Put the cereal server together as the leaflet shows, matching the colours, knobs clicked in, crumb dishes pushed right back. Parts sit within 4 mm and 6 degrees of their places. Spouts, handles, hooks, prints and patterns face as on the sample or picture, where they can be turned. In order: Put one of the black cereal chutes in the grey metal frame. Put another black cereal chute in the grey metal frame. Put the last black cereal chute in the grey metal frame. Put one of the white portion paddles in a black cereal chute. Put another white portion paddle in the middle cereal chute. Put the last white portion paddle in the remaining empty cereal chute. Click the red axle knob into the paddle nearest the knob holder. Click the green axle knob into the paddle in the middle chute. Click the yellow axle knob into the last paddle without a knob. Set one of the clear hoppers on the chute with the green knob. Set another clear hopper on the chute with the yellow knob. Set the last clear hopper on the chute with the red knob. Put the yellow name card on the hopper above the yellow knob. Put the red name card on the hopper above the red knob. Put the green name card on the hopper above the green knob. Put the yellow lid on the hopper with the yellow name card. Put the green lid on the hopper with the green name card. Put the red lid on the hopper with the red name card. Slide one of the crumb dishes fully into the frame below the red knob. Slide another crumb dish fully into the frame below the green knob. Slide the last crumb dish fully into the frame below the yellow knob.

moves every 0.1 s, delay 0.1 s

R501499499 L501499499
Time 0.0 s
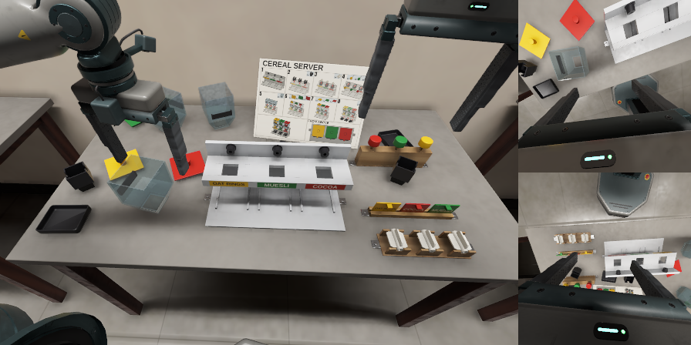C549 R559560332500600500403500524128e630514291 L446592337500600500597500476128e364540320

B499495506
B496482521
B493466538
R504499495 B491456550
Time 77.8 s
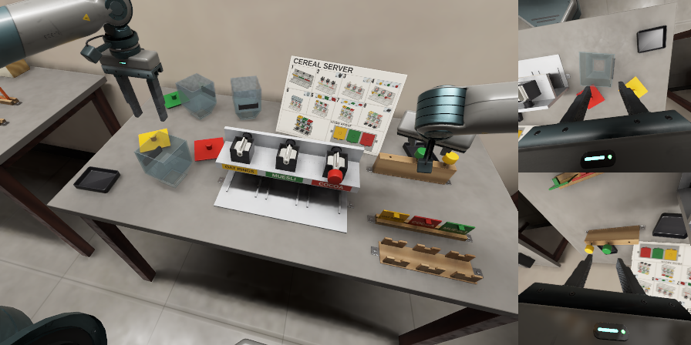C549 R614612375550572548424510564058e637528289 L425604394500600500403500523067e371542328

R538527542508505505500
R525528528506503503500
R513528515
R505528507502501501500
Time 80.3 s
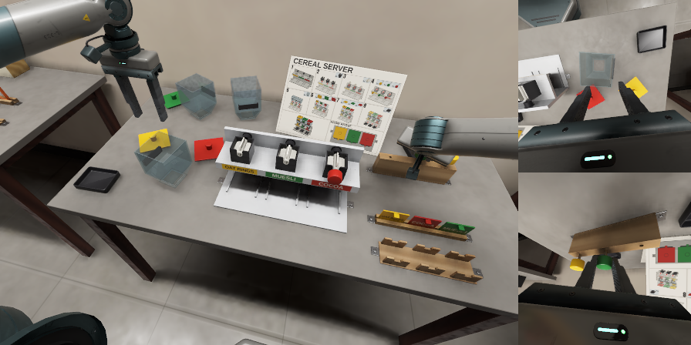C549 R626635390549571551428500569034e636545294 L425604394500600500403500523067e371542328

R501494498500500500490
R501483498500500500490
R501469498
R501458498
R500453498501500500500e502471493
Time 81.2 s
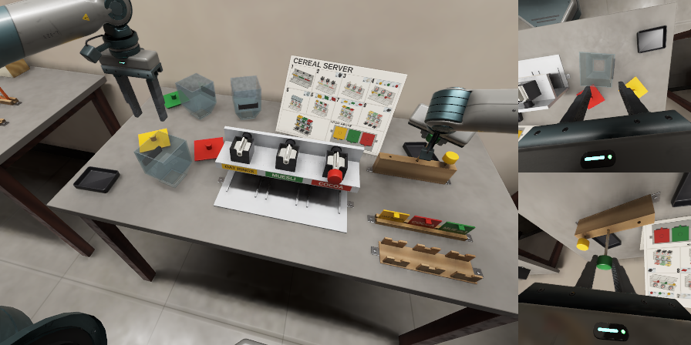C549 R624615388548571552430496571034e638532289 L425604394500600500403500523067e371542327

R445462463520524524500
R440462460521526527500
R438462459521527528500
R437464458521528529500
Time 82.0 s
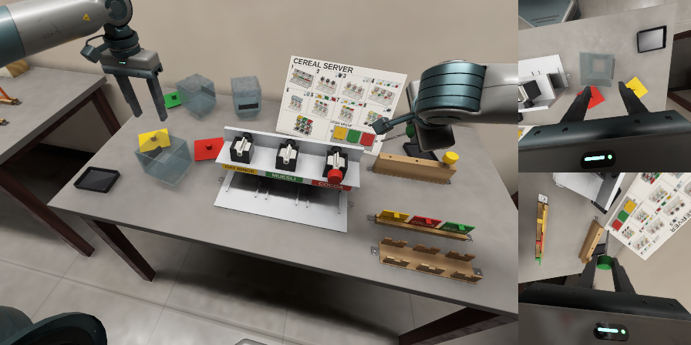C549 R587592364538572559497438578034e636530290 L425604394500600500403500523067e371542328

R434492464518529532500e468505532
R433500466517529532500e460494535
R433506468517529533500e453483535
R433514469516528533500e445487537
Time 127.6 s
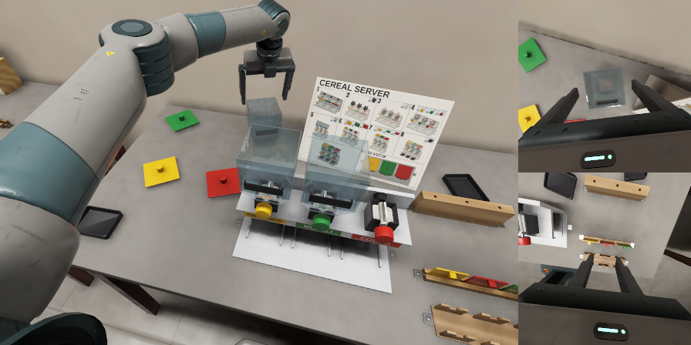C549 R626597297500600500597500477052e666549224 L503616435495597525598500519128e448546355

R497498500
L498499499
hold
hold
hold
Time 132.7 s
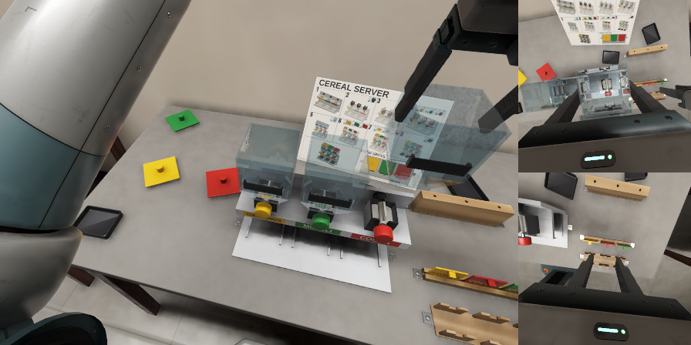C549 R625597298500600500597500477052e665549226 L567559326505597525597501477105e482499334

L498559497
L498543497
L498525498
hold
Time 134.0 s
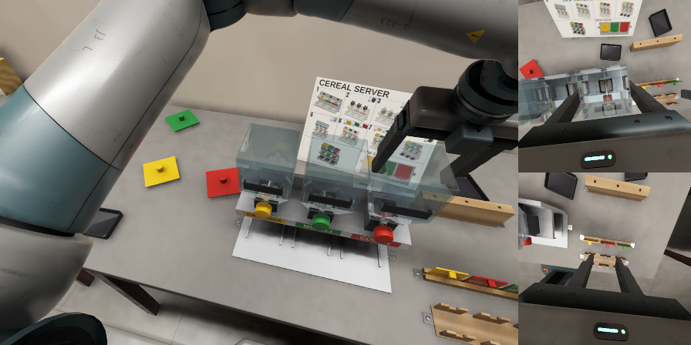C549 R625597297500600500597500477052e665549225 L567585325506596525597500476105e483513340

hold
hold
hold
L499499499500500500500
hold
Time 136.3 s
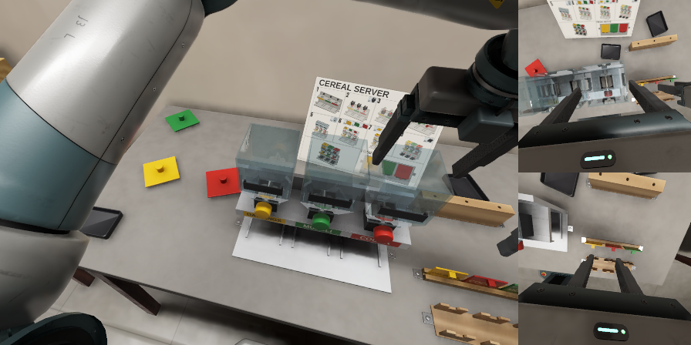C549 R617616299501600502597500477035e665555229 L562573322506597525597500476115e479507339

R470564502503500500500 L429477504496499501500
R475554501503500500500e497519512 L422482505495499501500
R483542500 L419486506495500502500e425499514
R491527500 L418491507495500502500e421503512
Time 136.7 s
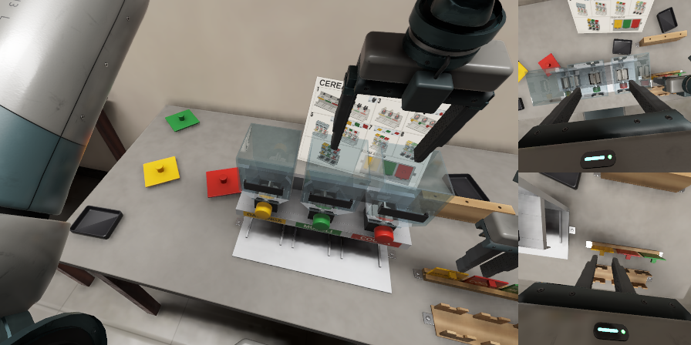C549 R610635299501600504597500477035e664562232 L539566323506598521597499476115e458504344

R496514500 L416494509495500502500e419508508
L416498510495500502500e417513505
L416502511495500502500e416518501
R499499499 L417506512494500502500e417523497
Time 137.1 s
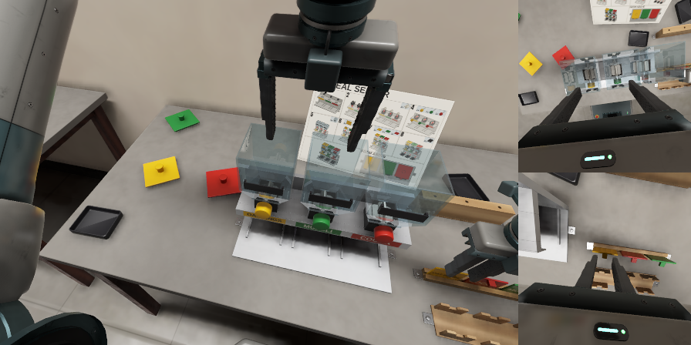C549 R609639300501600505597500477035e664563233 L516565326505598517597499476115e438506346

L418509513494500502500e417527492
L418512515495500503500e417530488
L419515516495500503500e419534483
L420518516495500502500e422536477
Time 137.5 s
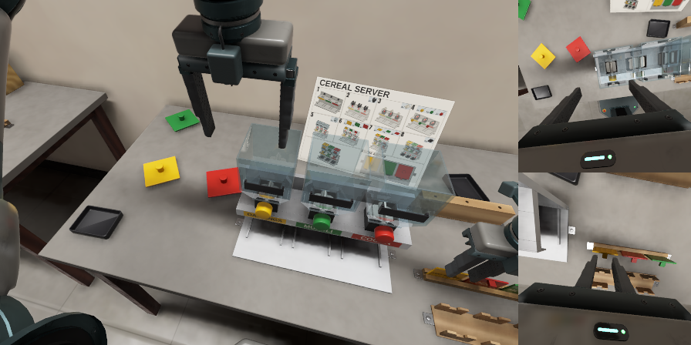C549 R609639299501600505597500477035e664563233 L488569332503599510597499476115e404516342

L420520516495499502500e423537471
L421520516495499502500e426535465
L421521517496500502500e432535461
L424520516496500502500e437532458
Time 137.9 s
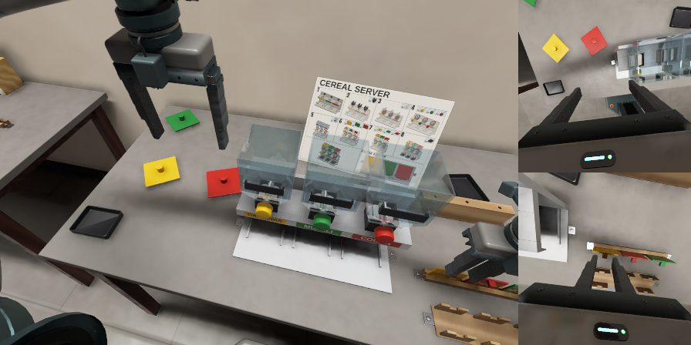C549 R609639299501600505597500477035e665563232 L463575337502600504597499476115e379528332

L427519515496500502500
L438516512497500502500
L452511509498500502500
L469506506
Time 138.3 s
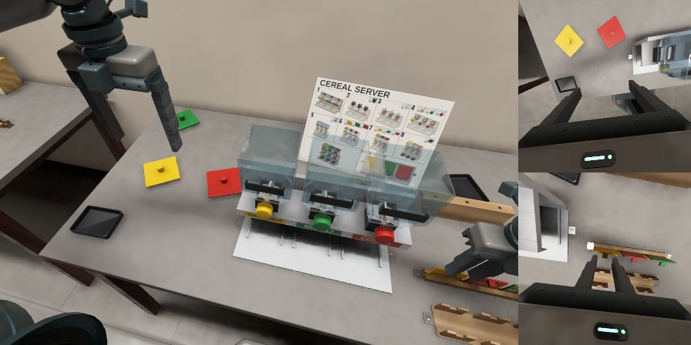C549 R610639300501600505597500477035e665563233 L444581342501600501597499476115e366535321

hold
L493500501
hold
hold
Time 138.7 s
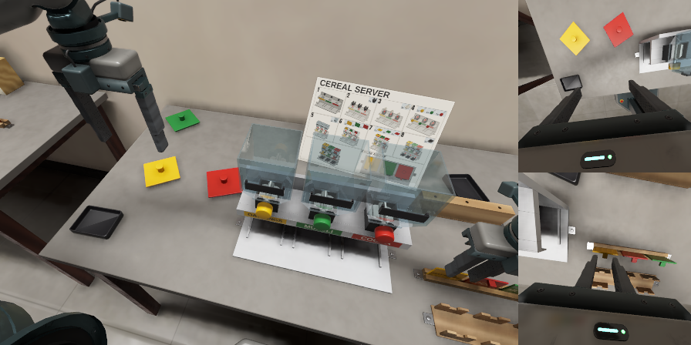C549 R609639300501600505597500477035e665563233 L438582343500600500597500476115e361538317

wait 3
L501500499
R501500499
hold
hold
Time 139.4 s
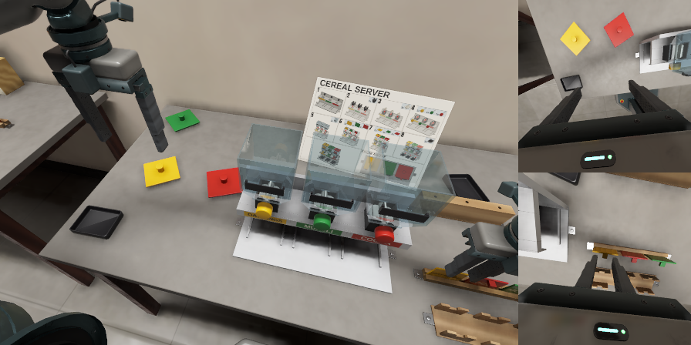C549 R610639299501600505597500477035e665563233 L438582343500600500597500476115e361538317

R500499499 L500499499
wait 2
R499508499
R499517499501501500500
R499523499
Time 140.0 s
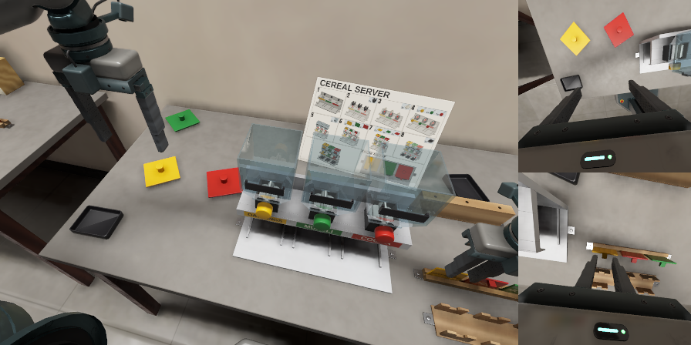C549 R610640299501600505597500477035e665563233 L438582343500600500597500476115e361538317

R499522500
R500515500
R499508499
hold
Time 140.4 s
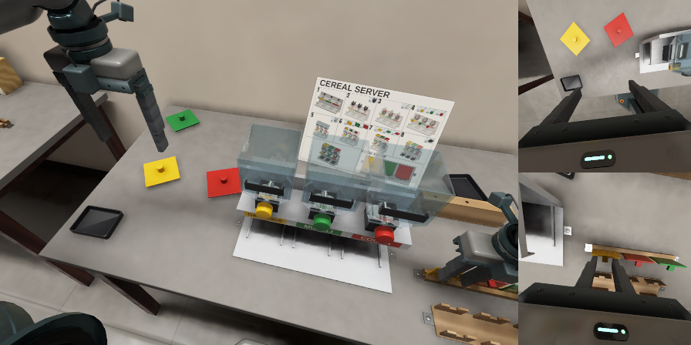C549 R609647300501600505597500476035e664566233 L438582343500600500597500476115e361538317

hold
hold
R500499499500500500465
hold
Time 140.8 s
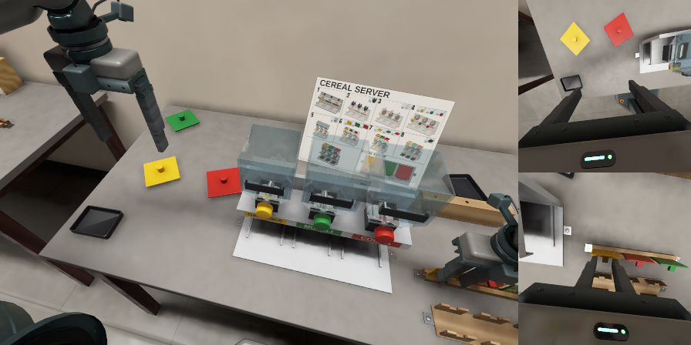C549 R609647299501600506597500476030e664566233 L438582343500600500597500476115e361538317

hold
hold
R500498499
R500489499
R500477499
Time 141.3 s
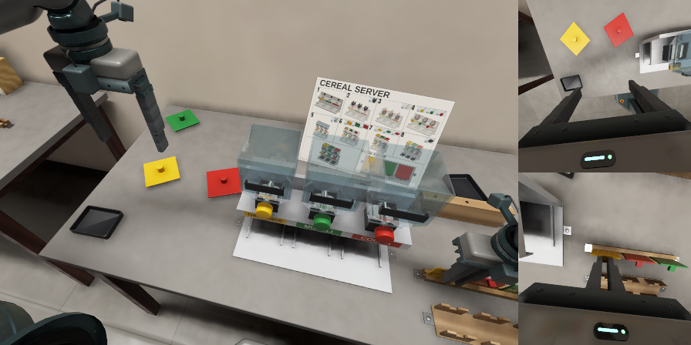C549 R609646299501600505597500476012e664566233 L438582343500600500597500476115e361538317

R499460500
R496446499
R491434498
R485427497e499476516
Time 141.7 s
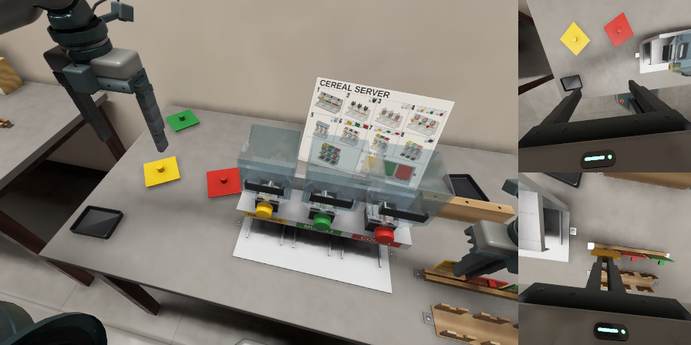C549 R609631299501600506597501476012e665561232 L438582343500600500597500476115e361538317

R478424496499500500500e498474524
R470424495
R461428493
R454433492498500500500
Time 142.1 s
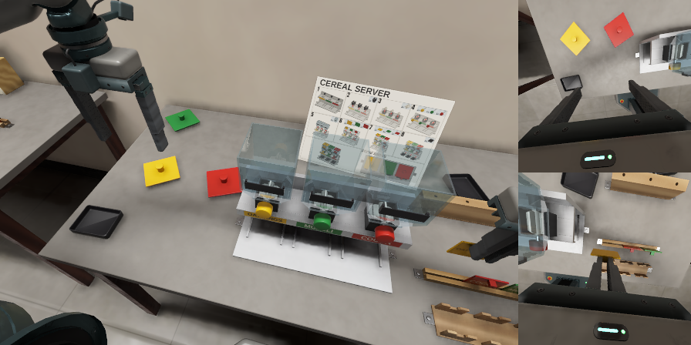C549 R602610299501600506597500476012e665555238 L438581343500600500597500476115e361538317

R446439490
R440444490e476462567
R435449489
R432452488498499501500
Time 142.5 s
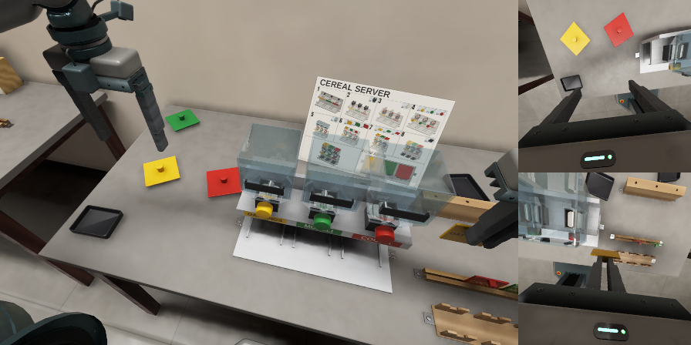C549 R585590296501600505597500476012e660545255 L438582343500600500597500476115e361538317

R431454488
R430455488498500501500
R429456488
R429457488498500501500
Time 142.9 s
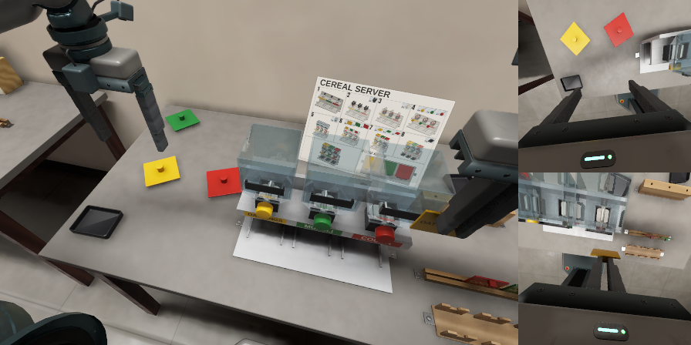C549 R563576293501600504597500477012e647529277 L438582343500600500597500476115e361538317

R428459491e434446546
R427462495498500501500e431449540
R425470503
R424480511498500501500
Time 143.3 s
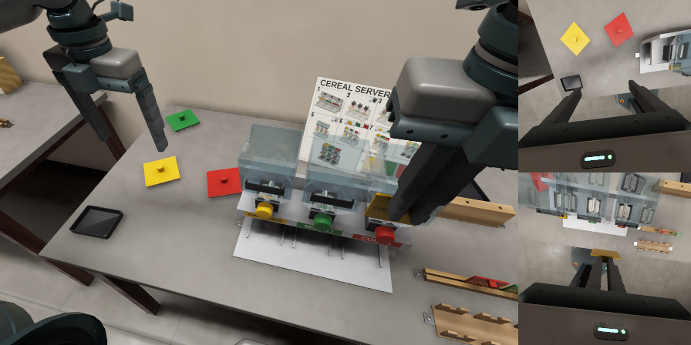C549 R537562291501600501597499477012e620507297 L438582343500600500597500476115e361538317

R427494523
R432507534
R441522544499500502500
R451532550
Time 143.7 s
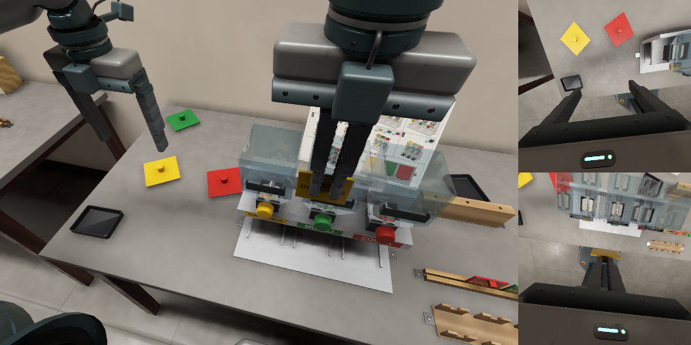C549 R515562300501600499597499477012e598505308 L438582343500600500597500476115e362538317

R461539552
R469541551500501501500
R480535542
R489527532
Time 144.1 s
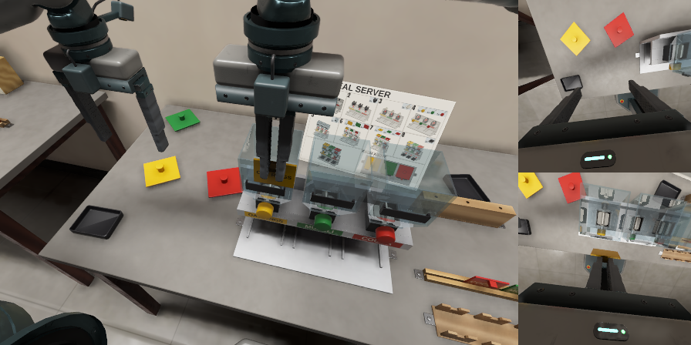C549 R503574316500600497597499476012e587515316 L438582343500600500597500476115e362538317

R497516519
R500508509
hold
hold
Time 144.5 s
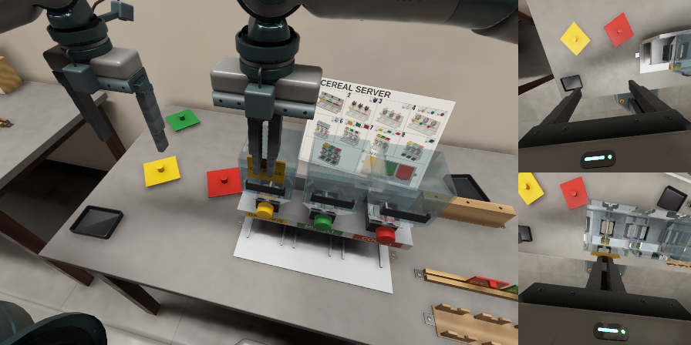C549 R502578321500600498597500476012e586518318 L438582343500600500597500476115e361538317

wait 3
R502499499
hold
R502499498
hold
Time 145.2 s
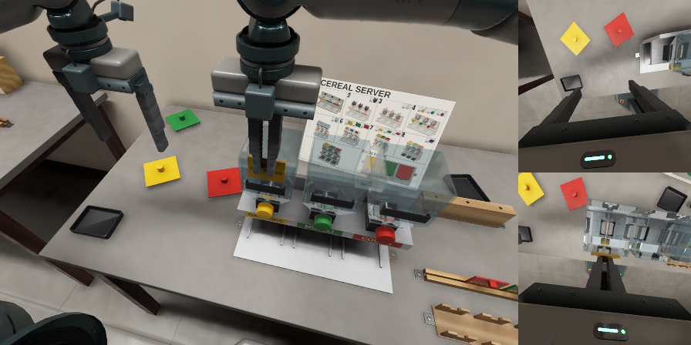C549 R502578321500600498597500476012e587518318 L438582343500600500597500476115e362538317

hold
hold
R501502499500499500500
R501505498
R501508498
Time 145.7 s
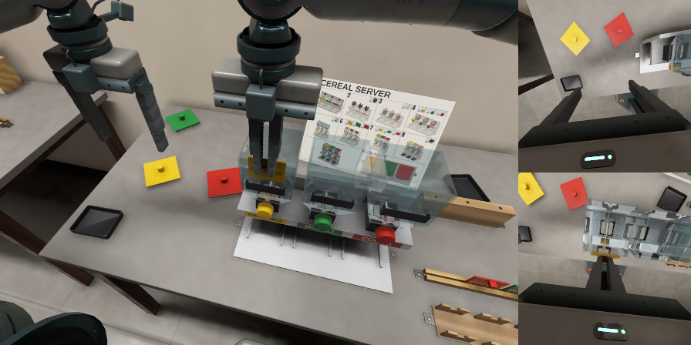C549 R502579321500600498597500476012e587518318 L438582343500600500597500476115e362538317

R501508498
R501508499500500501500
R501507499
R501508499
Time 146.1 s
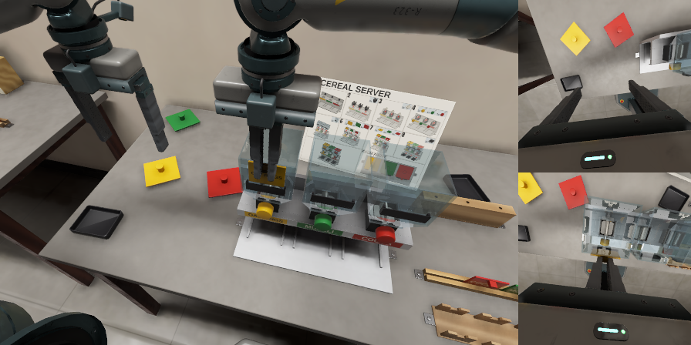C549 R502582321499600498597500477012e587520318 L438582343500600500597500476115e362538317

R500509499
R500510498
R500509498
R501506498
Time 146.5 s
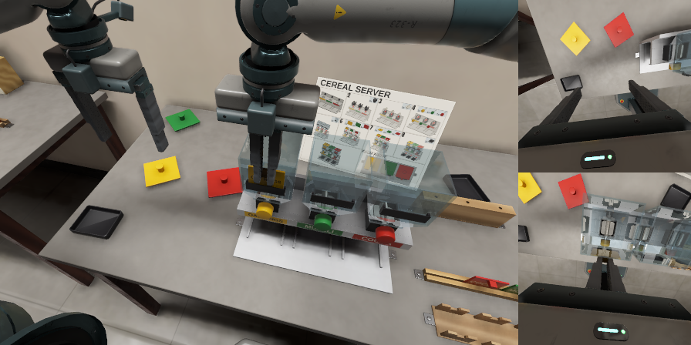C549 R502585321499600498597500477012e587522319 L438582343500600500597500476115e362538317

hold
hold
hold
R501500499500500500517
hold
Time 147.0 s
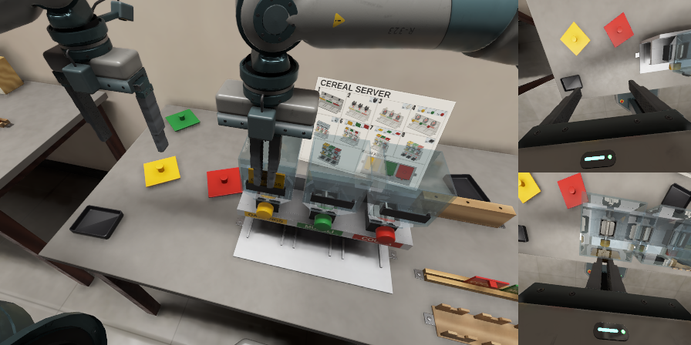C549 R502586321499600498597500477012e587523319 L438582343500600500597500476115e362538317

hold
hold
R500497497
R499489492
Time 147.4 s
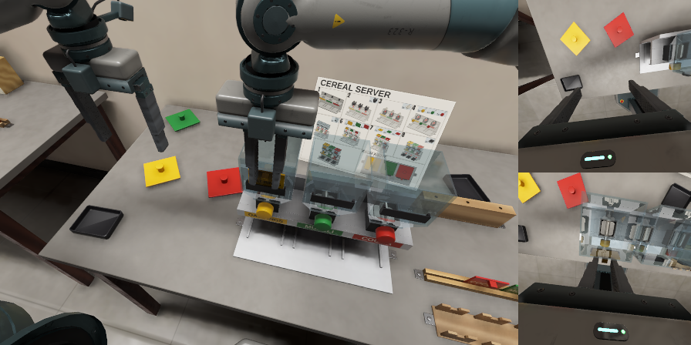C549 R502586321499600498597500477029e587523319 L438582343500600500597500476115e362538317

R498479485500499500500
R503466475500496500500
R512458468500490500500
R532460465500479500500
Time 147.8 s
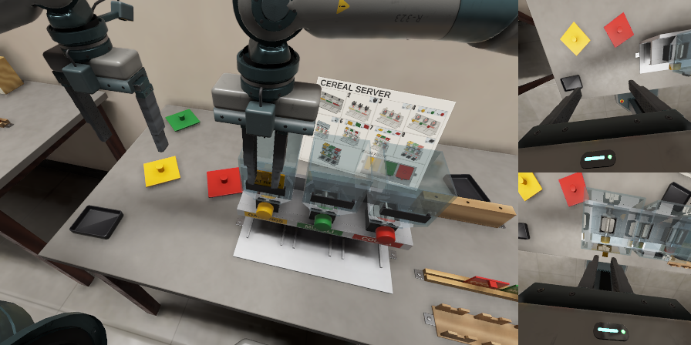C549 R502581317499600498598500478029e587519318 L438582343500600500597500476115e362538316

R551467466501468500506
R567477469501461500500
R575484472501457500500e569506470
R577491475500455500500e571510465
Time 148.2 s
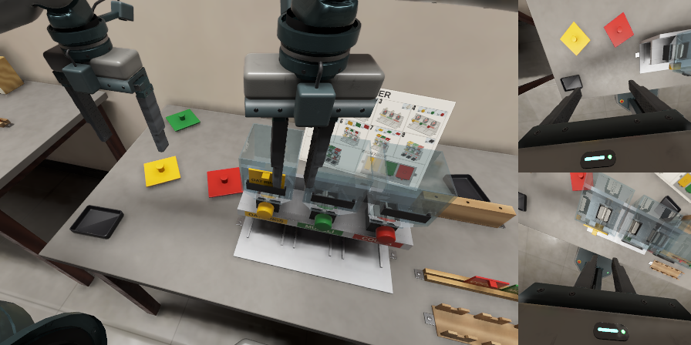C549 R518569306499600499599501513035e605516310 L438582343500600500597500476115e362538317

R577496476500454500500e571510458
R575502478500453499500e571514454
R574508480501453499500e569514447
R572515483501453499500e565525447
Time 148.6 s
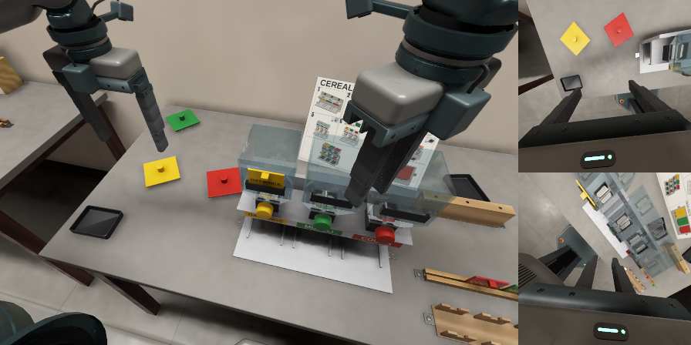C549 R542568299499600500580500559035e628519296 L438582343500600500597500476115e361538316

R570521485500454499500e562529444
R568528488500454499500e558536442
R566534490500454498500e553543442
R564541492501454499500e546551441
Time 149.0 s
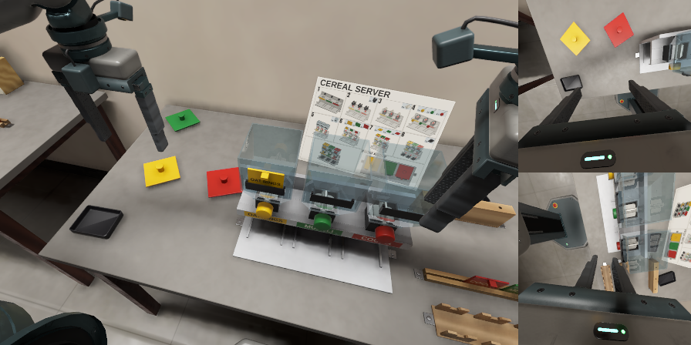C549 R561573296499600501546500589035e643526282 L438582343500600500597500476115e361538317

R562547494501454498500e541554440
R561552496501454498500
R560556498501454498500
R559557499501454498500
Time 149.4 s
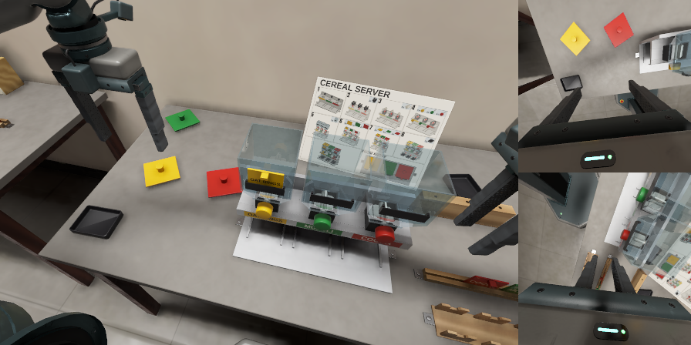C549 R581588294500600501497499600035e657543262 L438582343500600500597500476115e361538317

R559557499501454498500
R559557499502454498500
R559558499502454498500
R559558499502454497500
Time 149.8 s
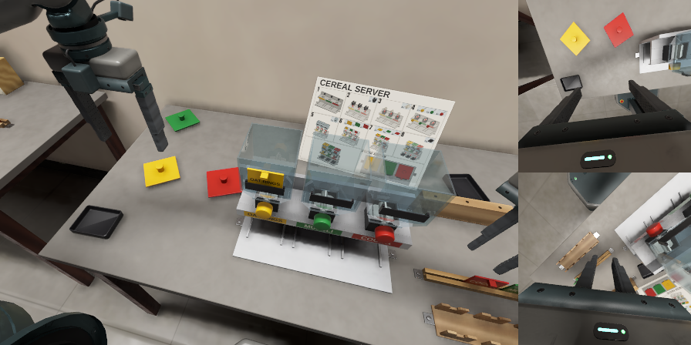C549 R600607294499600502449498586035e664556240 L438582343500600500597500476115e361538317

R558558500502455497500
R556556500502456497500
R552552500501459497500
R539543500501469498500
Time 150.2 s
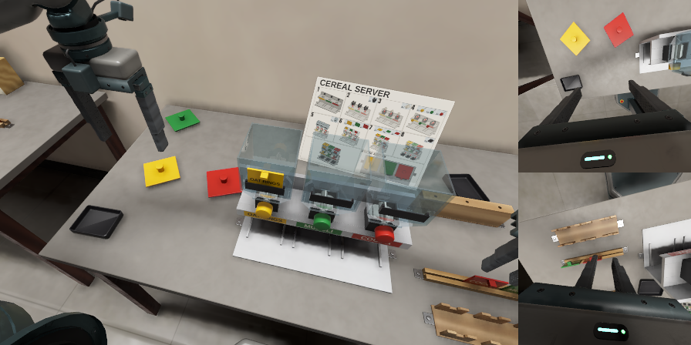C549 R619625295500600503414498551035e666559222 L438582343500600500597500476115e361538317

R525533501501480498500
R513520501501489499500
R505510500501495499500
hold
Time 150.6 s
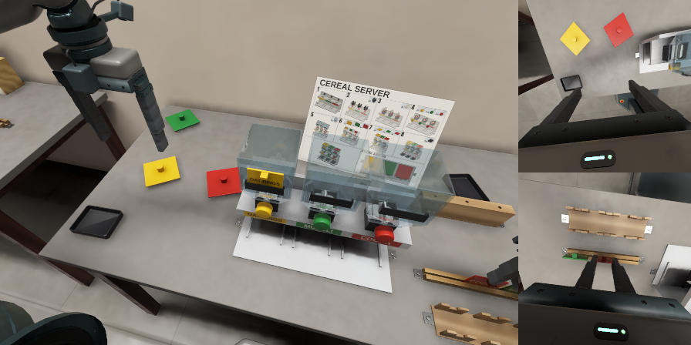C549 R629638295501600504403500524035e666560216 L438582343500600500597500476115e361538317

hold
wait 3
R499499500
R498499501
hold
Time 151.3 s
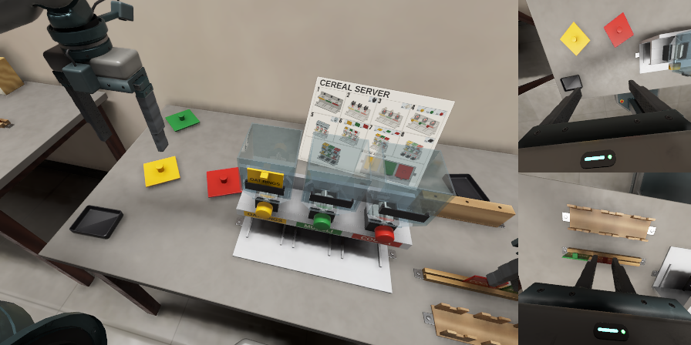C549 R629639295501600504403500523035e666560216 L438582343500600500597500476115e361538317

hold
hold
hold
R499508499
R498517499
